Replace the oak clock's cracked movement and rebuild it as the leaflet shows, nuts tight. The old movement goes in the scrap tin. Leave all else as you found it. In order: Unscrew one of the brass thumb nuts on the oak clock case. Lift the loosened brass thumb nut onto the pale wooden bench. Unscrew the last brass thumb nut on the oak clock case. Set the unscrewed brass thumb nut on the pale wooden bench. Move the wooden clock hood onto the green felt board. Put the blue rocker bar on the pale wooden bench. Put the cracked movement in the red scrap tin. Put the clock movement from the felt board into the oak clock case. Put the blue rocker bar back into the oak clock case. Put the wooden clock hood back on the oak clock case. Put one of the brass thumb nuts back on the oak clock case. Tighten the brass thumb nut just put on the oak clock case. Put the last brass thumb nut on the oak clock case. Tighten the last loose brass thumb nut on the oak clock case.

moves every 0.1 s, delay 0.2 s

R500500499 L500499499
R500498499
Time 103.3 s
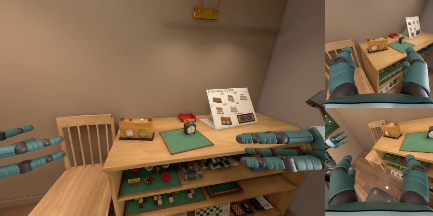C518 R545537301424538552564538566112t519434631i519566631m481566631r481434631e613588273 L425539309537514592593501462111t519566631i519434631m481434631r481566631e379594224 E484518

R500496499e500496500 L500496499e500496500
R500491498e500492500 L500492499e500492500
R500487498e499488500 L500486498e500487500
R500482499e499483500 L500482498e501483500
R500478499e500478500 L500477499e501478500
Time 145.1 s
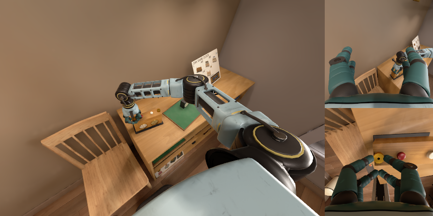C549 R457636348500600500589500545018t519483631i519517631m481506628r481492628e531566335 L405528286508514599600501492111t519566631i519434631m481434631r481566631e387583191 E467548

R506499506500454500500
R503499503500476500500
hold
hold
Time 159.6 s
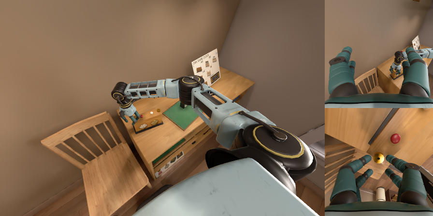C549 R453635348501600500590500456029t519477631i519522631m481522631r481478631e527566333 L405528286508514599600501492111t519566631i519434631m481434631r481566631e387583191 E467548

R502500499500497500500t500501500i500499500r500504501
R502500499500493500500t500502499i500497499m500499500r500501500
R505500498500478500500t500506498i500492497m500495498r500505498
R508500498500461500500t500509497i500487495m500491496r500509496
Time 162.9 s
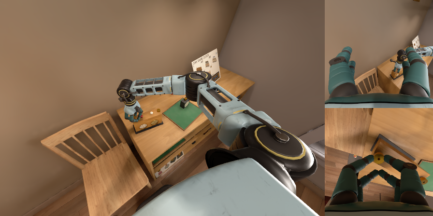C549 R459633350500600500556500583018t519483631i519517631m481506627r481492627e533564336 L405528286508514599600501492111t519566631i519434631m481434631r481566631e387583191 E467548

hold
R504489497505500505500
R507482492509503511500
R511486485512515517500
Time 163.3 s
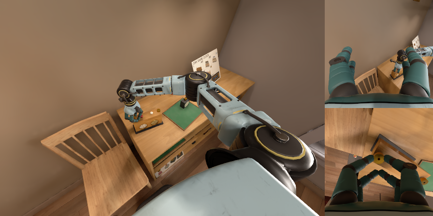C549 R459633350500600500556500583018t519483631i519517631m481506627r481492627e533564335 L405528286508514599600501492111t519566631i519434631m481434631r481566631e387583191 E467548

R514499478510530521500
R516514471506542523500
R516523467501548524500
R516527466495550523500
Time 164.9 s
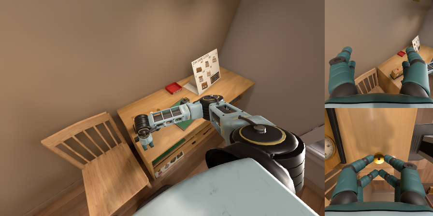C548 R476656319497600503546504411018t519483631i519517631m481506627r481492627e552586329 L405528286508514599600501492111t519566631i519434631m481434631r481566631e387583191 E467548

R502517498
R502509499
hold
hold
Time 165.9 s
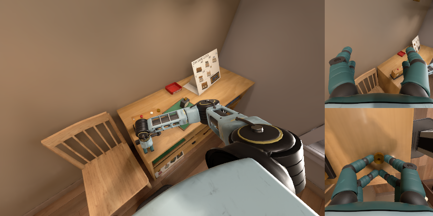C548 R477665318500600500540500408018t519483631i519518631m481506627r481492627e550590327 L405528286508514599600501492111t519566631i519434631m481434631r481566631e387584191 E467548

R501494500t500495499i500505500m500505500r500495500
R501485500t500493500i500507500m500513502r500489502
R501474500501500501500t500496500i500504500m500513503r500488503
R503461504506500505500m500512503r500490503e512483509
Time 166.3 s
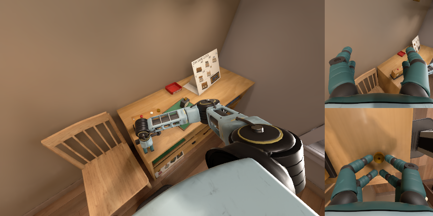C548 R477664318500600500540500408024t519480631i519520631m481508627r481490628e550590327 L405528286508514599600501492111t519566631i519434631m481434631r481566631e387584191 E467548

R505452510511502510500m500508502r500493502
R507451519515510514500
R509456526515520517500
R510465533511534519500r500498500
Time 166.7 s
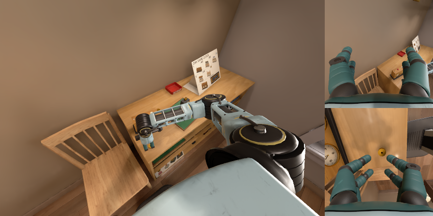C548 R477650321493599508538510408032t519476631i519524631m481522631r481478631e554585329 L405528286508514599600501492111t519566631i519434631m481434631r481566631e387583191 E467548

R510472539506544522500
R512478546500550522500
R514480552495552521500
R517482556490552518500e520489496
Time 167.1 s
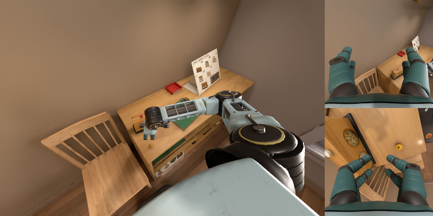C548 R480638333478594527495526404032t519476631i519524631m481523631r481476631e565580329 L405528286508514599600501492111t519566631i519434631m481434631r481566631e386583191 E467548

R518483558486551515500e512489499
R519484560482551510500e501489504
R519485559479552506500
R517487553477551500500
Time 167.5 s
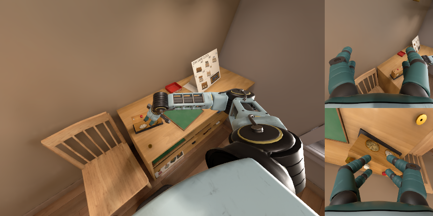C548 R485632352477593530435508424032t519476631i519524631m481523631r481476631e573577327 L405528286508514599600501492111t519566631i519434631m481434631r481566631e386583191 E467548

R515491544477547496500
R510500532480532491500
R505508520484516489500
R502509509489505491500
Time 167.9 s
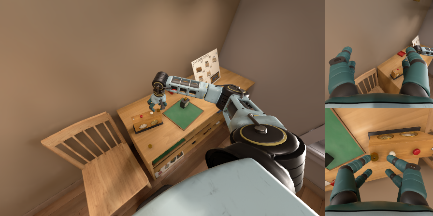C549 R492629370490599513404494474032t519476631i519524631m481523631r481476631e568576330 L405528286508514599600501492111t519566631i519434631m481434631r481566631e386583191 E467548

R501506503
hold
R501501499500499499500
R501500499
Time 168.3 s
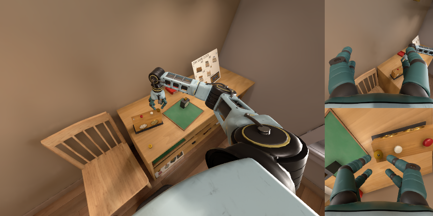C549 R493631373500600500401500483032t519476631i519524631m481523631r481476631e558576332 L405528286508514599600501492111t519566631i519434631m481434631r481566631e387583191 E467548

hold
hold
hold
R501503500500503500500
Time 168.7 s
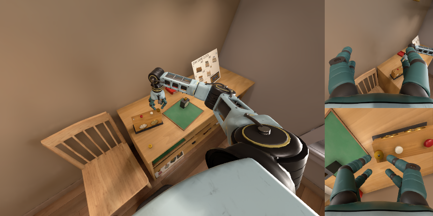C549 R493631374500600500402500482032t519476631i519524631m481523631r481476631e557576332 L405528286508514599600501492111t519566631i519434631m481434631r481566631e386583191 E467548

R502507500500506500500
R501511500500506500500
R501512500
R501510500
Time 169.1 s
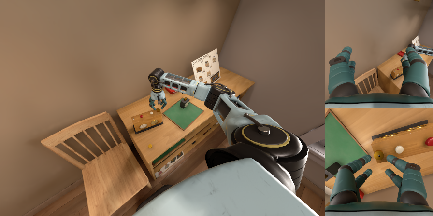C549 R493633374500600500401500486032t519476631i519524631m481523631r481476631e557577332 L405528286508514599600501492111t519566631i519434631m481434631r481566631e386583191 E467548

hold
R500502499
hold
hold
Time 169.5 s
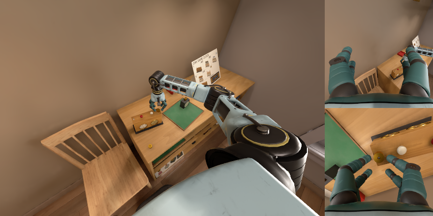C549 R493636374500600500401500488032t519476631i519524631m481523631r481476631e556578332 L405528286508514599600501492111t519566631i519434631m481434631r481566631e386583191 E467548

R501500499
hold
Rt500506500i500493499m500495500r500505500
Rt500512500i500487499m500489500r500511500
Rm500489500r500511500
Rt500501499i500497499m500497499r500503499
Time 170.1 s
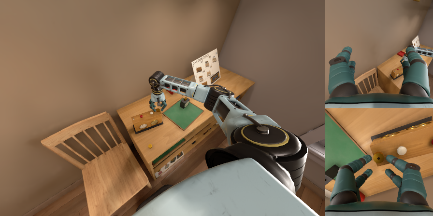C549 R493636374500600500401500488027t519479631i519522631m481522631r481477631e556578332 L405528286508514599600501492111t519566631i519434631m481434631r481566631e386583191 E467548

Rt500509495i500485493m500488494r500512494
Rt499517491i500472485m500477487r500523487
Rt500522489i500466480m500472483r500529483
R501499499500499500500i500468481m500480487r500520487
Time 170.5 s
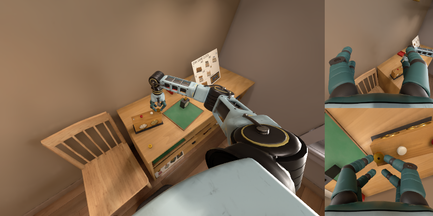C549 R493636374500600500401500488018t519483630i519517631m481511629r481488628e556578332 L405528286508514599600501492111t519566631i519434631m481434631r481566631e386583191 E467548

R500499499500496500500t500523489i500466480m500480487r500520488
R499499499500488500500m500480488
R497499498500480500500
R497499498500475500500
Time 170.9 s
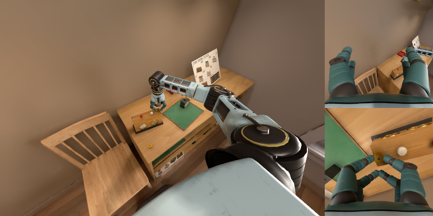C549 R493637374500600500401500485017t519484630i519517630m481505626r481495626e556578332 L405528286508514599600501492111t519566631i519434631m481434631r481566631e386583191 E467548

R497499498500475500500
R498499498500482500500
hold
hold
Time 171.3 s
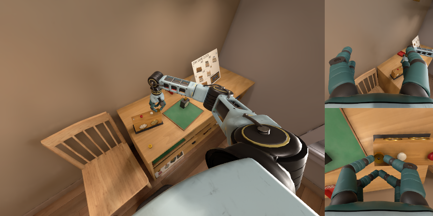C549 R492637374500600500409500459016t519484630i519517630m481505626r481494626e556578332 L405528286508514599600501492111t519566631i519434631m481434631r481566631e386583191 E467548

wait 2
Rt500512496i500481493m500489495r500510495
Rt500501500i500501500m500501500r500501500
Rt500498500i500502500m500502500r500498500
Rt500496500i500504500m500504500r500496500
Rr500496500
Rt500497500i500502500
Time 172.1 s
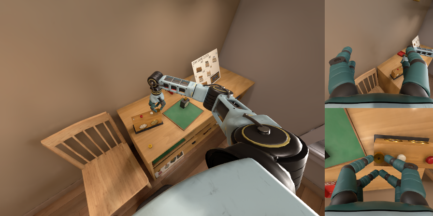C549 R491637373500600500411500454021t519482630i519519631m481507627r481493627e555577332 L405528286508514599600501492111t519566631i519434631m481434631r481566631e386583191 E467548

Rt500499500m500508502r500493502
Rt500499500i500502500m500510503r500491503
R502499497500504501500t500499501m500511504r500490504
R505498492500512501500m500509503r500492503
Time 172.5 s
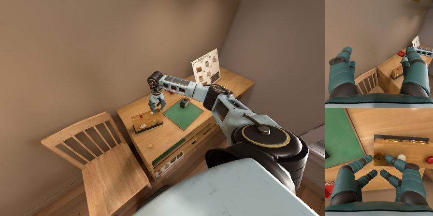C549 R491637373500600500411500454026t519479630i519521631m481512627r481488627e555577332 L405528286508514599600501492111t519566631i519434631m481434631r481566631e386583191 E467548

R507498486500522500500t500499501r500494502
R508499481500530500500t500499500
R506499479500532500500
R503499481500529500500m500501500
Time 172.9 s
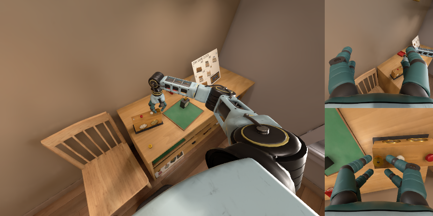C549 R493636371500600500405500470029t519478631i519523631m481521631r481479631e558578332 L405528286508514599600501492111t519566631i519434631m481434631r481566631e386583191 E467548

R501500486500520500500m500501500
R500500492499511500500
hold
hold
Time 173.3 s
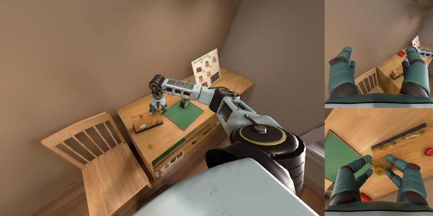C548 R494636365500600501400500501030t519477631i519523631m481522631r481478631e562579330 L405528286508514599600501492111t519566631i519434631m481434631r481566631e386583191 E467548

R500499499500500500500
hold
hold
R500500500t500511500i500489500m500489500r500510500
R501500500500499500500t500503499i500496499m500496499r500505499
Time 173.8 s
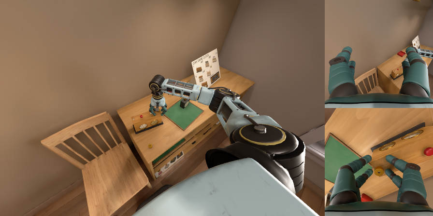C549 R493636364500600500400500503030t519477631i519523631m481523631r481478631e561579330 L405528286508514599600501492111t519566631i519434631m481434631r481566631e386583191 E467548

Rt500503500i500497500m500496500r500504500
R501500499500499500500t500505500i500495500m500501500r500500499
R500500499500499500500t500503501i500496501r500499500
R501500499500498500500t500504500r500500499
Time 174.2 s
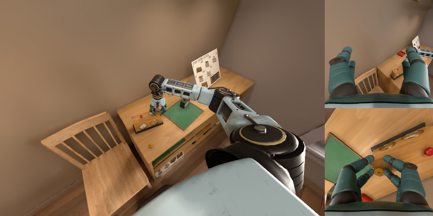C549 R493636365500600500400500502019t519482630i519518631m481519631r481481631e561579330 L405528286508514599600501492111t519566631i519434631m481434631r481566631e386583191 E467548

R501500499500497500500t500500499i500499499m500497499r500503499
R502499499500492500500t500503498i500495497m500492498r500508498
R505499500500473500500t500506497i500490495m500487495r500513496
R508499501501452501500t500507498i500490496m500487496r500514496
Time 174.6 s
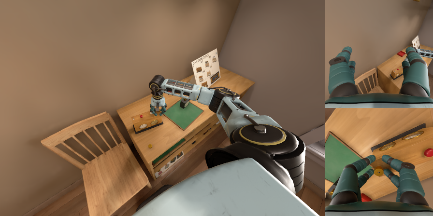C549 R494636365500600500400500500012t519486631i519514631m481519631r481481631e561579330 L405528286508514599600501492111t519566631i519434631m481434631r481566631e386583191 E467548

R510499503501436501500
R510499506500430500500m500488496r500513496
R509499508500428500500i500498499
R507499509500428500500t500495502i500506503m500496499r500504499
